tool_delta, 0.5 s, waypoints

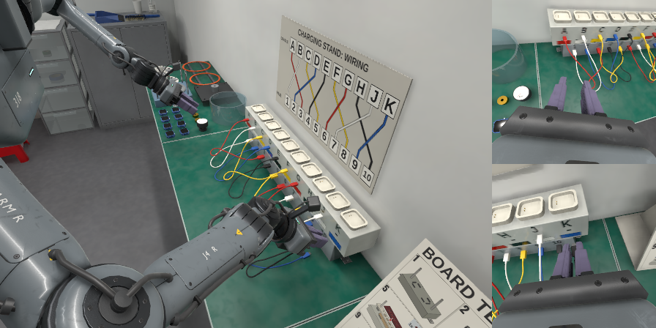R 175 584 461, 72 64 27, 35 0 -93, 12. L -191 527 1011, 77 64 1, 1 0 -100, 30. Base. Camera 713, 0 61 79, 100 -1 0

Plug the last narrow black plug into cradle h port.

R525392493500500500488 L501500500501500500501 B500500500
